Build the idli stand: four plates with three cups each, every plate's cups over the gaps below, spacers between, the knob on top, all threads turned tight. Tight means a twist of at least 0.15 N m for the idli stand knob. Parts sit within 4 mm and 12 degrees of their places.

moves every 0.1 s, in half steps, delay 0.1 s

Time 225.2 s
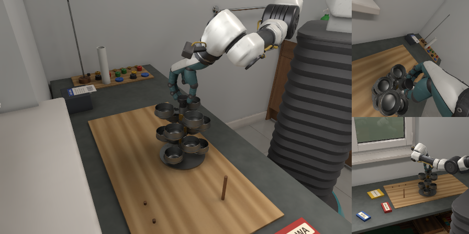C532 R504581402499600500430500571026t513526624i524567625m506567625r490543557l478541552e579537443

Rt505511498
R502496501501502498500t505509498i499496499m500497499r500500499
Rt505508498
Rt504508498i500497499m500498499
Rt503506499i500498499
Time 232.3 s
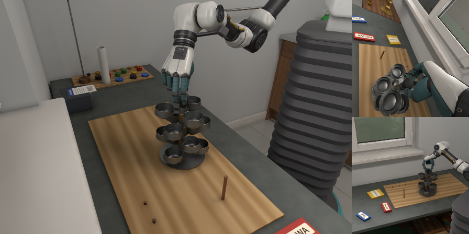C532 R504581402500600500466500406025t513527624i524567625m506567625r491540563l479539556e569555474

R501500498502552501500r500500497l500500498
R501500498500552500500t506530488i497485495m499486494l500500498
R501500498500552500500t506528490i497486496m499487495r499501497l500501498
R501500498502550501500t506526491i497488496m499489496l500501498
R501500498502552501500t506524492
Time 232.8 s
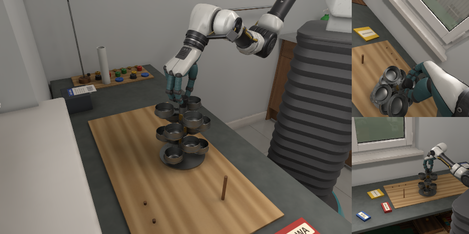C532 R504581402500600499427500432024t513527624i524567625m506566625r490540558l479540553e577559470

R501500498500552500500t506523493i498489497m499490497r500501499l500501499
R500500500500552500500t507522493i498490497m500491497
R500500500503552500500r500501499
R502500501503552500500t507522493r500501499
R502500501500552500500t507523493
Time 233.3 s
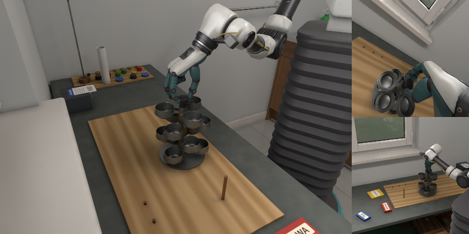C532 R504581402500600500404500473025t513527624i524567625m507566625r490542557l478542551e582558462

R500500500500554500500t508524492i498489497m499490496r500501499
R502500501502554501500t508525492
R502500501503552500500
R500500500501552498500t509525491
R502500501501554498500
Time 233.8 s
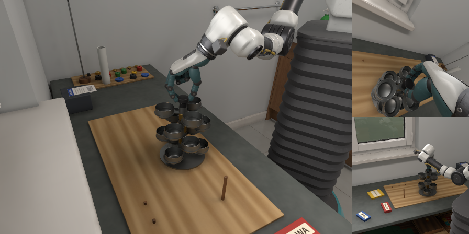C532 R504581402500600500402500519025t512527624i523567625m506566625r490543556l478542551e584552453

R502498501500554500500
R502498501500552500500
R502498501501554498500
R502500501501552498500t512526491i498488496m500489496
R503498502500538500500
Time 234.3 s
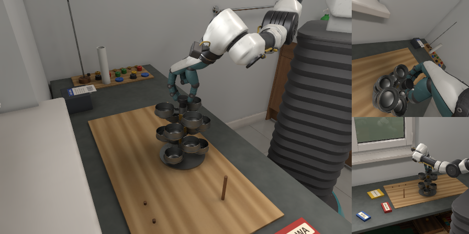C532 R504581402500600500422500562024t510527623i523566625m506567625r490543556l478542551e580540444

R503498502500524500500
R503498502501512498500t515526491i498489497
hold
hold
Rt512519495i498492498m499491497
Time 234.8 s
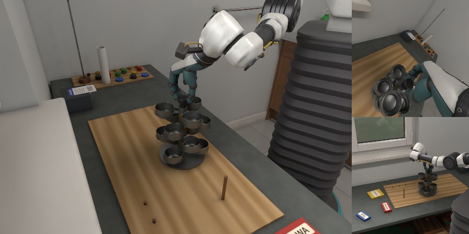C532 R504581402500600500435500576024t509527623i524566625m507567625r490543556l478542551e577531440

Rt504507499i499497499m500497499
Rt500499500i500501500m500501500
Rt500497500i500503500m500503500
Rt501495500i500505500m500505500
Rt505484500i500516500m500515500r500500503l501498502
Rt506486500i500513500m500512500r500499503l501497503
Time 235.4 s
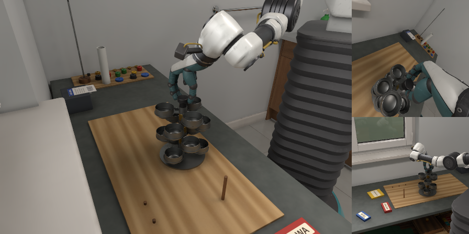C532 R504581402500600500435500576031t508524623i524569625m507570625r490543556l478542551e577531440

Rt505491500i500508500m499507500r500498507l500498505
Rt502498500r500499503
Rr500500502l500500502
Rt501501501r500500502l501500502
hold
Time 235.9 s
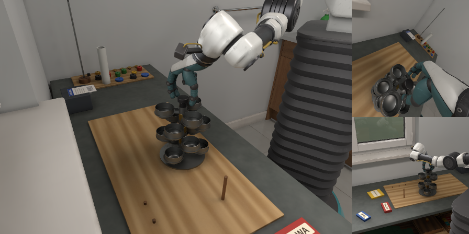C532 R504581402500600500435500576056t514511624i524581625m506582625r490541562l478539556e577531440

hold
R503494502r500500502l500500502
R503492502
R503480502r500500502
R504466501r500499501
R504448501
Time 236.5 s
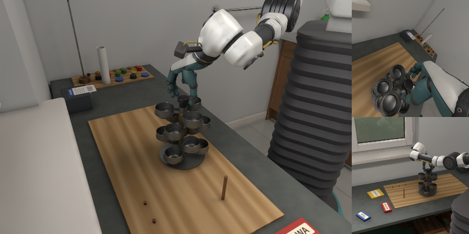C532 R504580402500600500435500576055t515512625i524581625m506582625r490541565l479539559e577531440

R504436501
R503434502
R503440502
R502454501
R503464500
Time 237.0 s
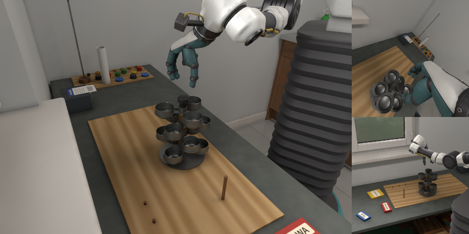C532 R504565402500600500435500576055t515512625i524581625m506582625r490540566l479539559e577529440

R504478501
hold
hold
hold
R503516500t500505500i500495500m500495500
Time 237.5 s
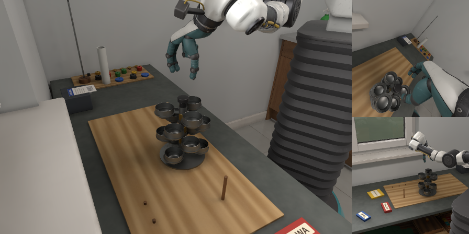C532 R504561402500600500435500576055t515512625i524581625m506582625r490540566l479539559e576527439

R503534500
R503544502t500505500i500495500m500495500
R503546502t500504500i500496500m500495500
R504548501t500504500i500496500
R504548501i500499500m500499500
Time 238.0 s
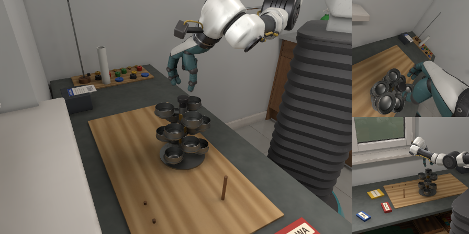C532 R504571402500600500435500576042t515518625i524575625m506574625r490540566l479539559e577529440

R504542501499500502500t501514497i499493499m500494498r500501498l500501498
R502532501t500505499i499498500m500497500r499500500l501500500
R503516500t501512497i499494499m500493498r500500498l500500498
R503504502t500494501i500503501m500503501r500500501l500500501
Rr500500501l500500501
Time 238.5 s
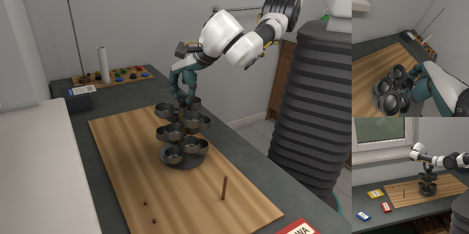C532 R504580402500600500435500576028t515526623i523569625m506569624r490540564l479539558e577531440

Rt499492502i501504501m500504502
Rt500503501i501495500m500496501
Rt500506500m500495500
R504494501t500508500i500494500m500494500
Rt500502500
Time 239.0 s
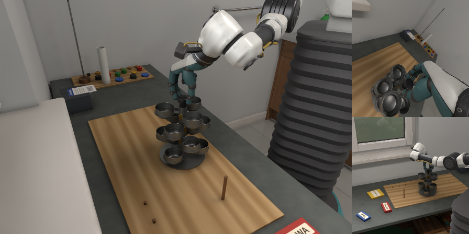C532 R504581402500600500435500576029t515524625i524568625m506569626r490540566l479539559e578531440

R503496502500498500500t501511497i499495499m500495498r500500499l500500499
R503496502500496500500t502524492i498489496m500489495r500500497l500500498
R503496502500494500500t503534487i498484495m499485493l501500497
R503496502500486500500t503534487i498485495r500500497
R503496502500478500500t503535486i498483494m499484493r500500497l501501497
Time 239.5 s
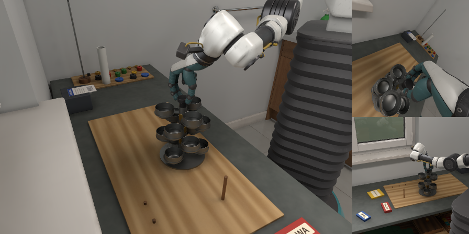C532 R504581402500600500433500574025t516527624i524566625m506566625r490540563l479539557e578533441

R503498502500466500500i497483494
R502498501500456500500t501533487m500485494r500500497l500501498
R502498501499452502500t499531488i497484495m501487495r500501497l500500498
R502498501500450503500t497529489i498485495m501489495l500500498
R501498498502450501500t494528490m501491497r500501498l500501498
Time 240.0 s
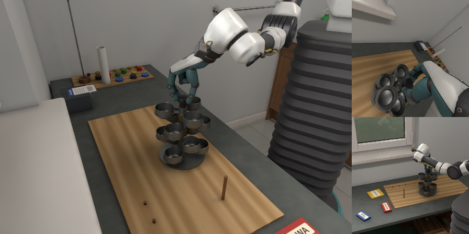C532 R504581403500600500411500546023t522527624i523566625m505564624r490541559l479540553e582545447

R501498498500450500500t492527491i499486496r500501498l500501498
R501498498500452500500t491526491m501492497
R501498498500450500500t491525491i499487496r500501499l500501499
R503498500500450500500r499501499
R502498501500450500500t493524492i499488496
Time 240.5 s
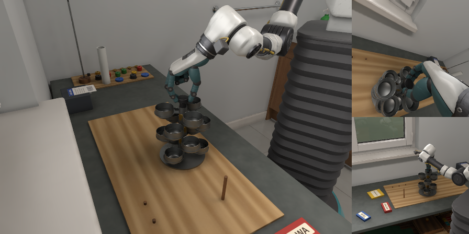C532 R504581402500600500400500504025t518526624i524566625m506566625r490542556l478542551e584554455

R502498501500450500500t494523492i499488497r500501499
R502498501500452500500t495524492
R503498502500452500500i498489497r500501500
R502498504500452500500
R500498503500452500500
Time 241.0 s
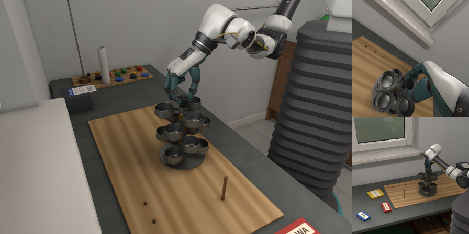C532 R504581402500600500408500460025t514526624i524565625m507567625r490543556l478542551e582559463

R500498503500450500500t499524493i498490497
R500498503498452499500
R500498503498452499500
R500498503500452500500
R500498503500452500500
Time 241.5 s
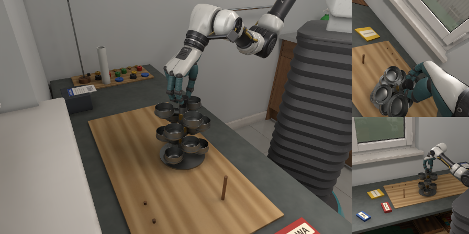C532 R504581402500600500434499425025t513526625i524565625m507567625r490543556l478542551e576559470

R500498503501452498500t500523493
R500498503501452498500
R500498503500450500500
R500496503500452500500
R500496503500452500500
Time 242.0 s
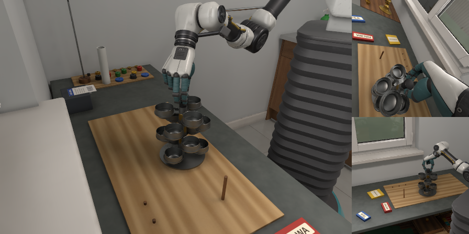C532 R504581402499600500473500404025t513526624i524565625m507567625r490543556l478542551e568555474

R499496502500452500500
R499496502501452498500t501523493
R499496502501454498500
R499496502500464500500
R502496501500476500500
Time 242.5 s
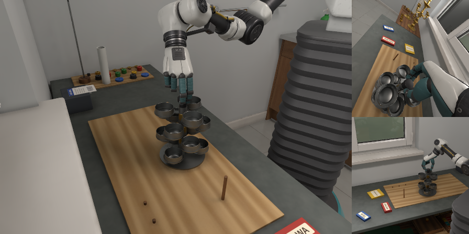C532 R504581402500600500515500401025t514526625i524566625m507567625r490543556l478542551e562547471

R502496501500488500500
Rt501524493m499489496
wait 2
Rt500512497i499494499m500494498
Rt500499500i500499500m501500500
Rt500498500i500502500m500502500
Rt500496500i500504500m500504500
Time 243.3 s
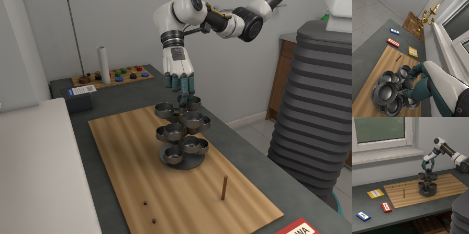C532 R504580402499600500523500403028t515525625i525567626m507568626r490543556l478542551e560544470

R502496501t500493500i499508500m500508500r500499502l500499501
Ri499507500m500506500r500500504l501498505
Rt500497500i499504500m500503500r500499505l500499503
Rr500499503l501499505
Rt500501500r500497504l501499504
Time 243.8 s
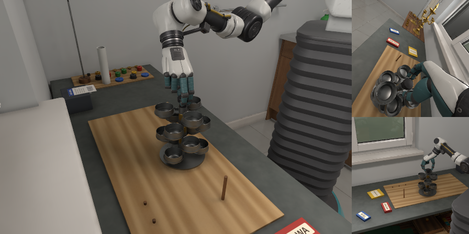C532 R504580402500600500523500403042t515518625i524575626m507575626r490542560l478540555e560544470

hold
R504494501r500499503l500499502
Rr500500502l500500502
R503486502r500500502l500500501
R503476502
